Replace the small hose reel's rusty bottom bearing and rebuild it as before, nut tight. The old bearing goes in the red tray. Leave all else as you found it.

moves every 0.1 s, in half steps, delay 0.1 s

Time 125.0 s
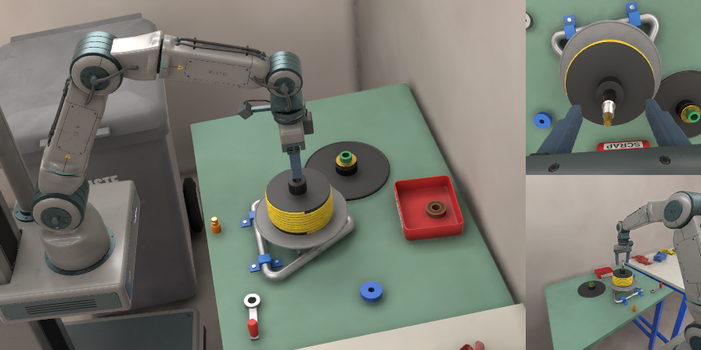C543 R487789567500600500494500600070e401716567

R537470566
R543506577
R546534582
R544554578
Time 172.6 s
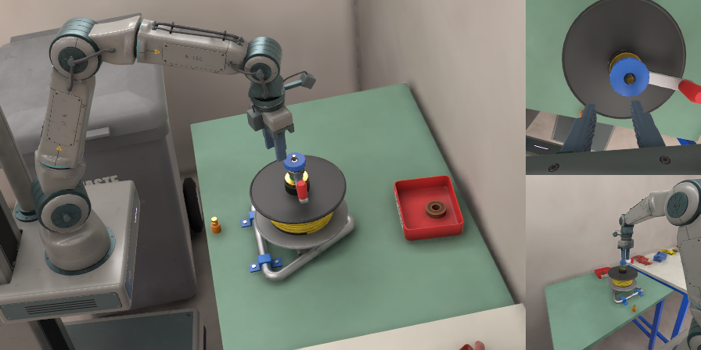C543 R477783567500600500545500411038e391712575

R415554514500452500500
R420564515501448502500
R424568513501446502500
R430574511500446500500
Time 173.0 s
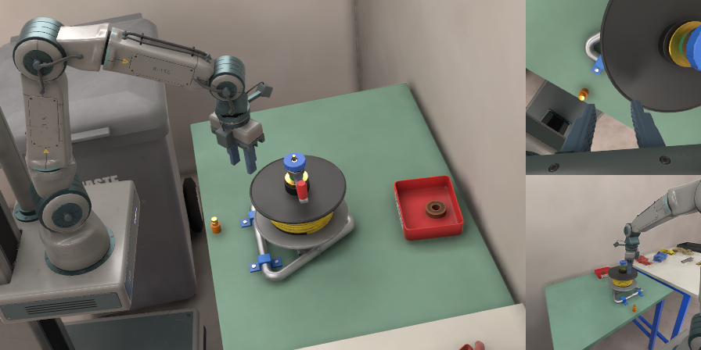C543 R457796570500600500577500436038e376708571

R436578510500448500500
R441582510501450502500
R445584509501454502500
R451584508500462500500
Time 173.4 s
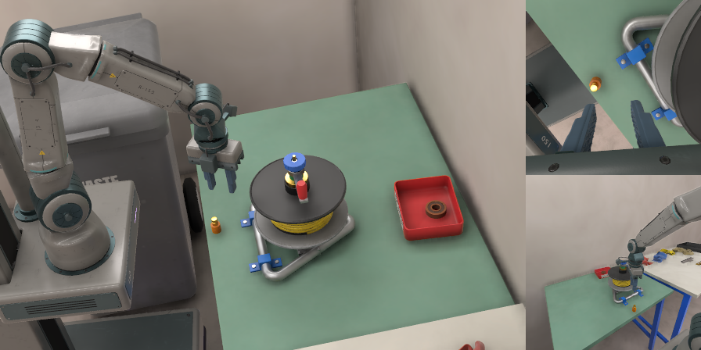C543 R443813573499600500595501469038e370707568

R461572505500472500500
R473554505500482500500
R483532503500490500500
R494514501
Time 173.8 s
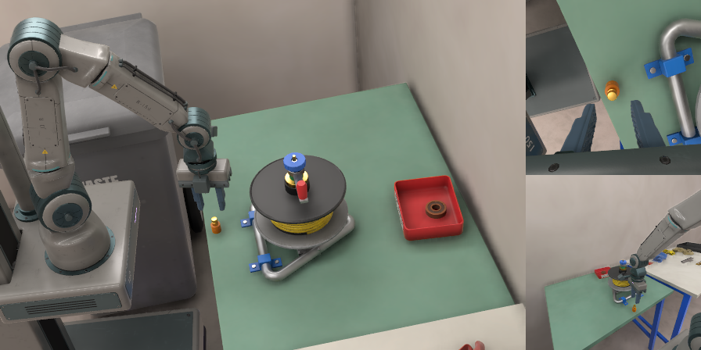C543 R436827574499600500599501488038e373707570

hold
hold
hold
R500514500
R500528500
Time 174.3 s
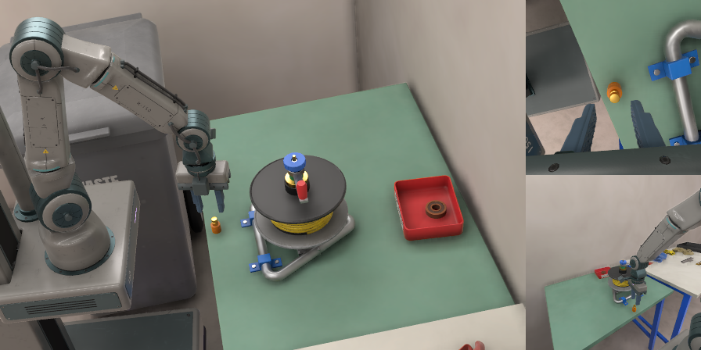C543 R435828574499600500599501489038e374707570

R502538499
R502542499
R500538500
R500530500
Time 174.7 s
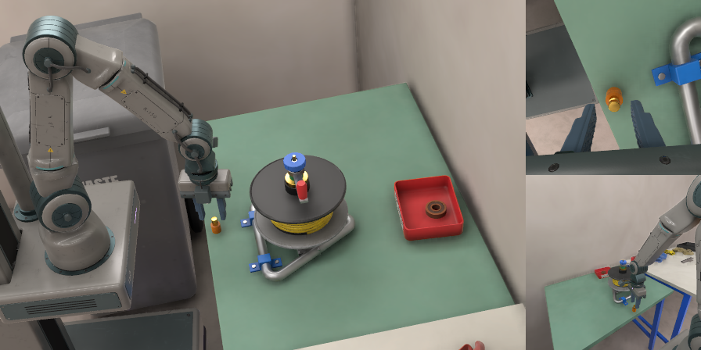C543 R436835574499600500599501489038e381709573

R500516500
hold
hold
R500500500500500500462
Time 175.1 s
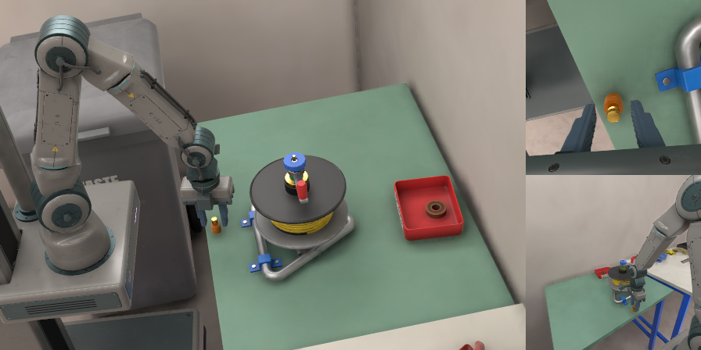C543 R436839574499600500599501489038e384710575

hold
hold
hold
R500496500
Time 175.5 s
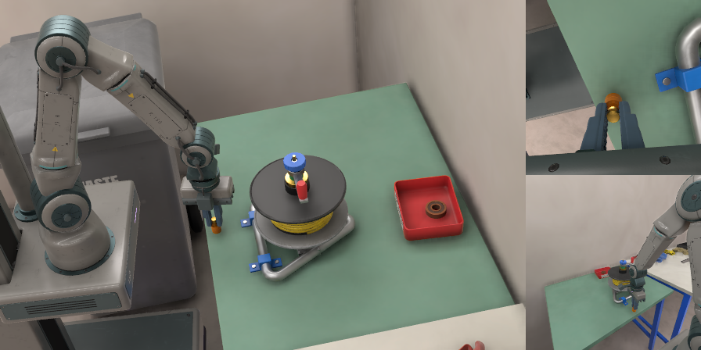C543 R436839574499600500599501489012e384710575

R500480500500498500500
R502458499500496500500
R509434499500488500500
R519416496500482500500
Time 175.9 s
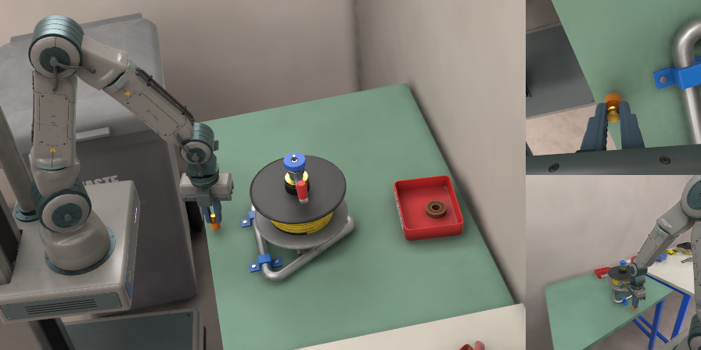C543 R436835574499600500600501490012e380709573

R529408494500476500500
R535406493500470500500
R543410493501466502500
R544416492501466502500
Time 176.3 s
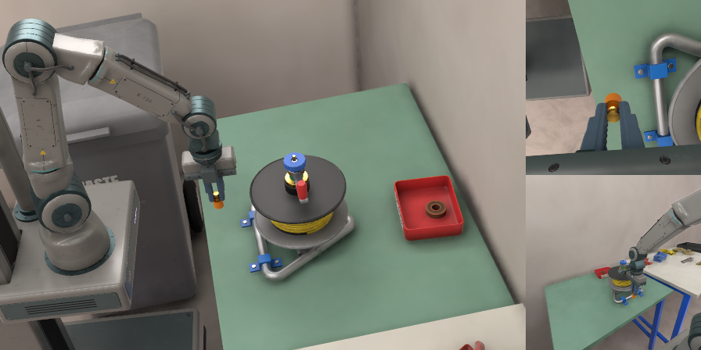C543 R442816573500600500600500508012e371707568

R547422493500466500500
R547424493500466500500
R550428491500466500500
R555430491500466500500
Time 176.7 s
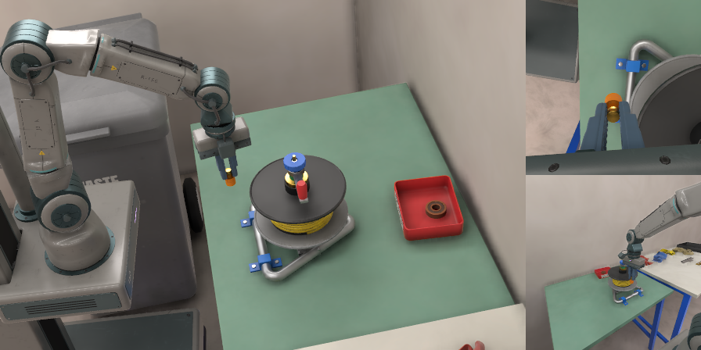C543 R451798571499600501595501533012e371707568

R558432491500466500500
R561432489500466500500
R569436487500466500500
R578442486499468498500
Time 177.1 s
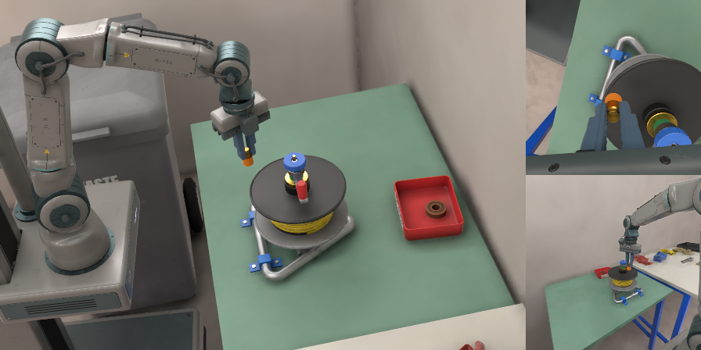C543 R463783569499600500583501555012e378708570

R583460488499472498500
R582480486500476500500
R566502489500484500500e567528514
R543514493500490500500
